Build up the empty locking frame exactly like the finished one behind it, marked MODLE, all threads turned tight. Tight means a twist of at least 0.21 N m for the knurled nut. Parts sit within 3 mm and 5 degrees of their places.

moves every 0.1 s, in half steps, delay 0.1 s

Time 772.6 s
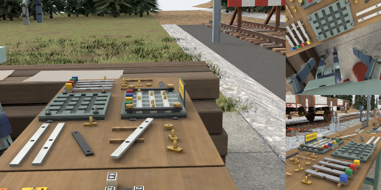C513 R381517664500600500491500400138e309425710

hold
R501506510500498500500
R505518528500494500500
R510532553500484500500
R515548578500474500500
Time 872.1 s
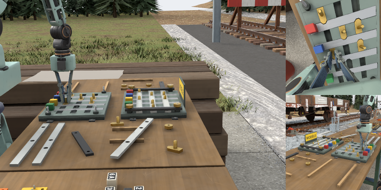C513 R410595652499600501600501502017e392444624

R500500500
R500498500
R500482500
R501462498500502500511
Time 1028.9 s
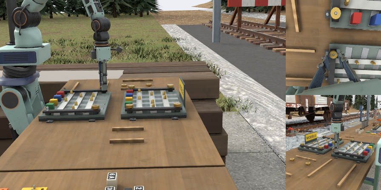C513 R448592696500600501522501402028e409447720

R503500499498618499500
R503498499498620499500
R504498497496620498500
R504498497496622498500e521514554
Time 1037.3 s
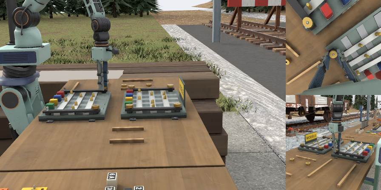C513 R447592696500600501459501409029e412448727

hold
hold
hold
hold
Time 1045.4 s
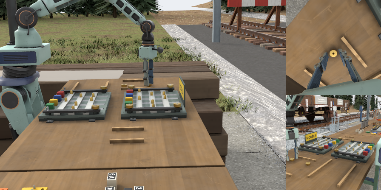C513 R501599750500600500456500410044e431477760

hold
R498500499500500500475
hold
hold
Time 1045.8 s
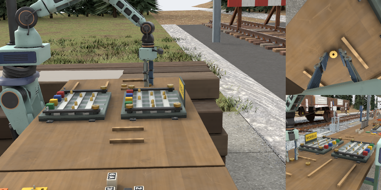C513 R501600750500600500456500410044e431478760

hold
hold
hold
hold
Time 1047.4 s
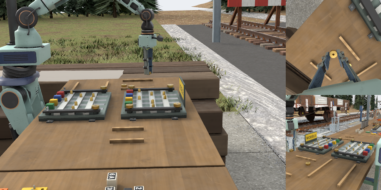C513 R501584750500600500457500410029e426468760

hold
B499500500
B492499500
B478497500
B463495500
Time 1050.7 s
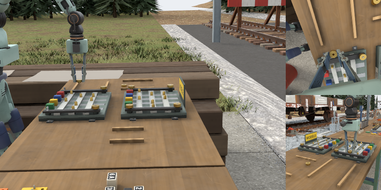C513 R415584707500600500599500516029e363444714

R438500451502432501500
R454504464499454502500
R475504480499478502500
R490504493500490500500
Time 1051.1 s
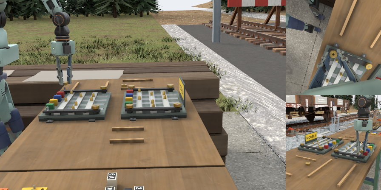C513 R402584697500600500578500563029e355441704

R496502498
hold
hold
hold
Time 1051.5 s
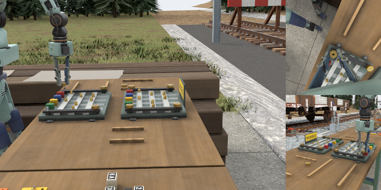C513 R401585695500600500575500566029e354441703

hold
R502498501
hold
R503500499
hold
R500500500
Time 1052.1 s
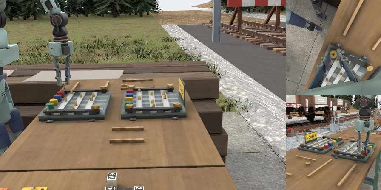C513 R401585695500600500575500566029e354441703

hold
R502500501
R503500499
R504502497
R503504499
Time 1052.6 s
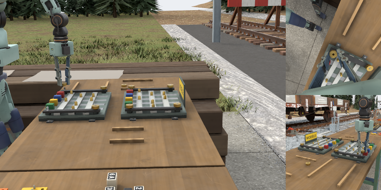C513 R402585695500600500575500566029e355441703

R500506500
R500506500
R500504500
R500504500
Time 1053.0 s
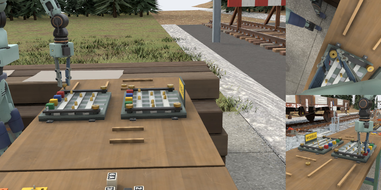C513 R402586695500600500575500566029e356442703

R500506500
R500508500
R500510500
R500508500
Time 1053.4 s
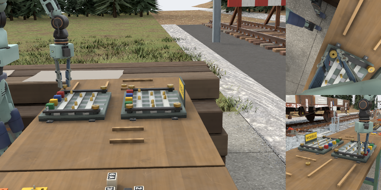C513 R402587695500600500575500566029e356443702

R500506500
hold
hold
hold
R500500500500520500500
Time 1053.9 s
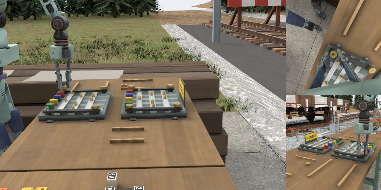C513 R402589695500600500575500566029e357444702

R498502499500556500500
R498502499500582500500
R498502499497592501500
R498504499497592501500
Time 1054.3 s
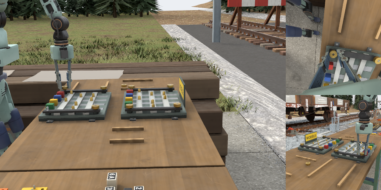C513 R402589695500600501594499535029e359444705

R498504499498594499500
R498502499500594500500
R498502499498594499500
R498502499498592499500
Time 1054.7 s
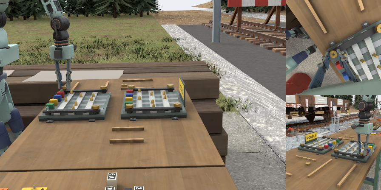C513 R402589695500600500594500467029e361443711

R498504499498592499500
R498502499498592499500
R498502499498590499500
R500504500498590499500
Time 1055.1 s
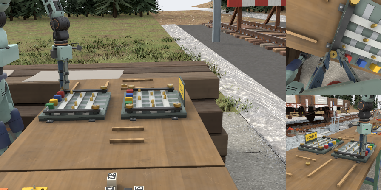C513 R402589695500600500552500414029e364443717

R500504500498594499500
R500502500497592501500
R500502500497590501500
R500504500498592499500
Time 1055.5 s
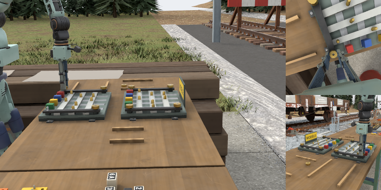C513 R402589695500600500486500401029e367445723

R500502500498590499500
R502502501498592499500
R502502501498592499500
R503504499498592499500
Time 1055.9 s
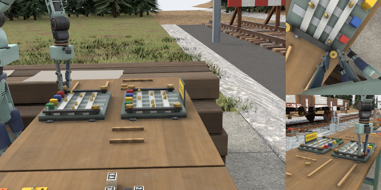C513 R402590695500600501426500432029e369446730

R503504499498590499500
R504502500498590499500
R504502500498594499500
R504502500498592499500
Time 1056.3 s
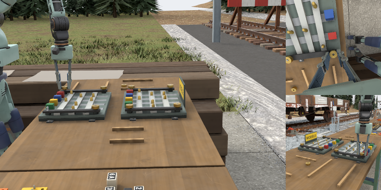C513 R401590696500600501400500495029e372449737

R505502498498590499500
R505502498499592497500
R505502498499590497500
R507502499498590499500
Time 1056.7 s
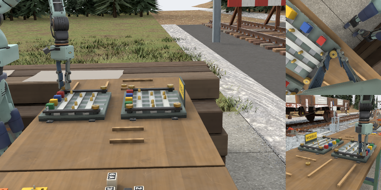C513 R401590696499600501420499560029e375452743

R507502499496592498500
R507502499497592496500
R507500499497576496500
R508500498499542497500
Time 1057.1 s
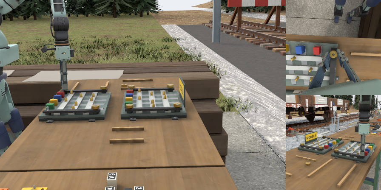C513 R401590696499600501476499597029e377457750

hold
hold
R500500500500500500500
hold
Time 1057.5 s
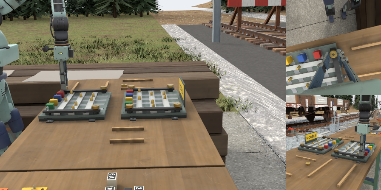C513 R401590696499600501495499600029e378458751

hold
hold
R500500500500500500510
R500500500500500500508
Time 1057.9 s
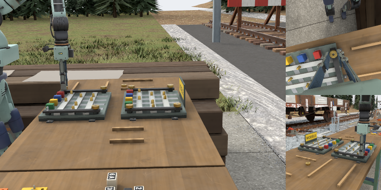C513 R401590696499600501495499600029e378458751

hold
hold
R500500500500498500500
R503502499498468499500
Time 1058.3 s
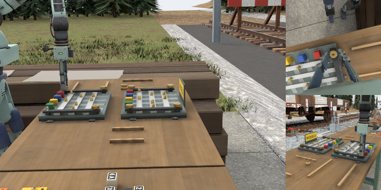C513 R401590695499600501495499600037e378458751

R505502498498420499500
R505500498500390500500
R503500499500380500500
R500502500499378502500
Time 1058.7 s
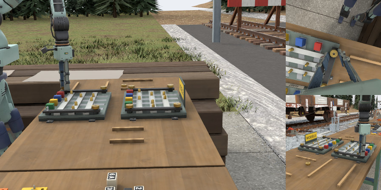C513 R402590695500600500439500579037e376454747

R497500501499380502500
R500500500501382503500e487482461
R498500499501380503500
R498502499501382503500
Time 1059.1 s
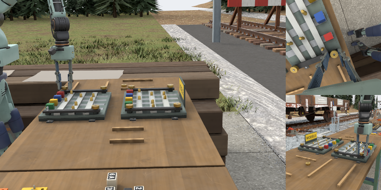C513 R402590695500600500400500502037e373449737

R497502501502380501500
R500500500502380501500
R500500500501382503500
R499500502501382503500
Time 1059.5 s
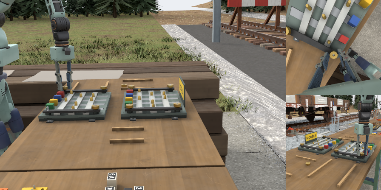C513 R402590695500600500436500423037e369446728

R497502501502380501500
R498500499502380501500e485494465
R500500500502380501500
R499500502502380501500
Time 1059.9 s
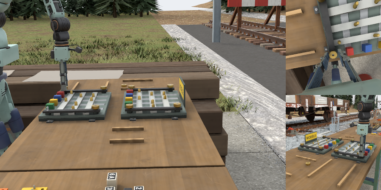C513 R402590695500600500520500402037e366445719

R498502499502380501500
R498502499502380501500
R500500500500382500500
R499500502500380500500
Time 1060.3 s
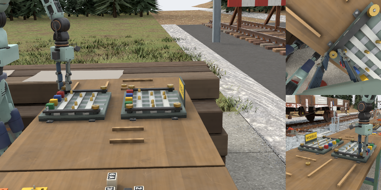C513 R402590695500600500589500455037e363444711

R499500502502382501500
R499502502502382501500
R500502500502384501483e489506467
R499500502502412501500
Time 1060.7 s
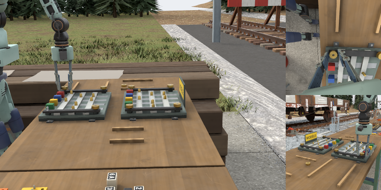C513 R402590695500600500591500541037e359445702

R500500500500460500500
hold
R500500500500500500500
R500500500500532500500
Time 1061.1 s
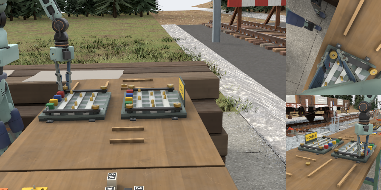C513 R402590695500600500575500566028e358445700

R500500500500580500500
R500500500498610499500
R501500498498620499500
R501498498498620499500
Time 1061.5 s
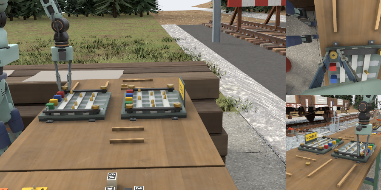C513 R402590696500600500599500511028e360445704

R501498498498618499500
R501498498498620499500
R499498497498622499500
R499498497496618498500
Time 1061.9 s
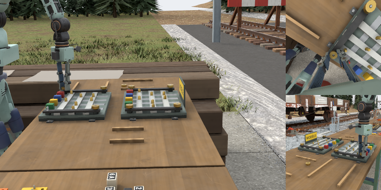C513 R402591696500600501571501429028e363444711

R499496497496620500500
R501496498497618501500
R500496500498620499500e516506550
R500496500496618498500
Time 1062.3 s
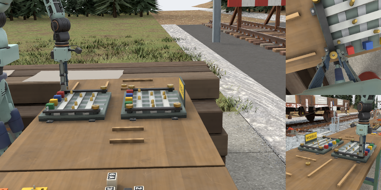C513 R402591695500600501488501401028e366445719

R500496500498616499500
R500494500498620499500
R503494499498620499500
R503494499498620499500
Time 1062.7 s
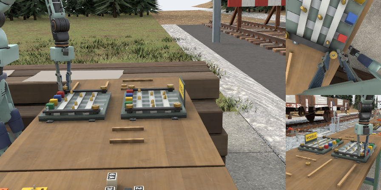C513 R402591695500600501415500447028e370447729

R504494500498618499500
R504492500498620499500
R504492500496618498500
R506492501497620496500
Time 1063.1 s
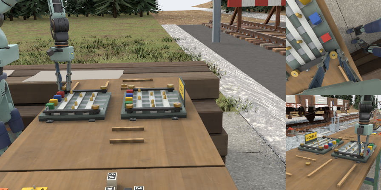C513 R401591695499600501405499532028e373450738

R506492501497620496500e513522552
R507492499499618497500e514524551
R509490500499620497500e511526547
R509490500497590496500
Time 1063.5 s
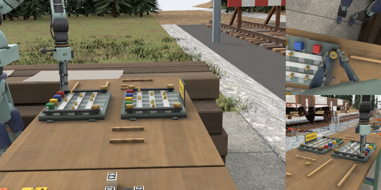C513 R401592695499600501466499594028e377456748

R510490499497540496500
hold
hold
R500500500500500500500
hold
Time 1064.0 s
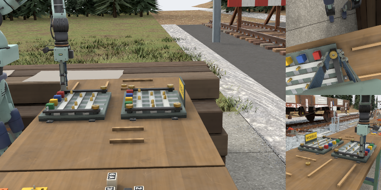C513 R401592696499600500495500600028e378459752

hold
hold
R500500500500500500500
hold
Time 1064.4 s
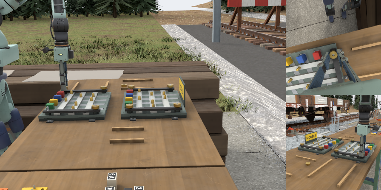C513 R401592696499600500496499600028e379459752

hold
hold
R500500500500498500510
R500500500500498500508
hold
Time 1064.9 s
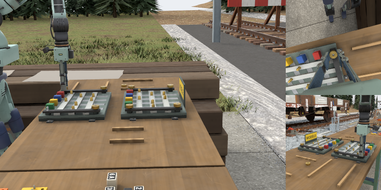C513 R401592695499600500497500600034e378459752

hold
R497502501500498500500
R500498500500462500500e488474468
R505494498500414500500
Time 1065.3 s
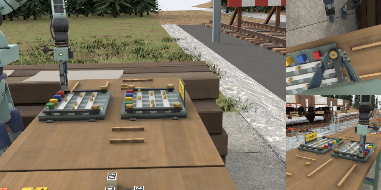C513 R401592696499600500492500600037e378459752

R506492497500388500500
R502498501500380500500
R499500502501380503500
R498500499501380503500
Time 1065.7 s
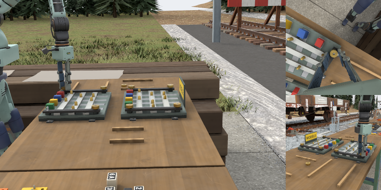C513 R402591696500600500421500562037e374451742

R500502500502380501500
R498502499502382501500
R498500499501380503500
R499500502499382502500
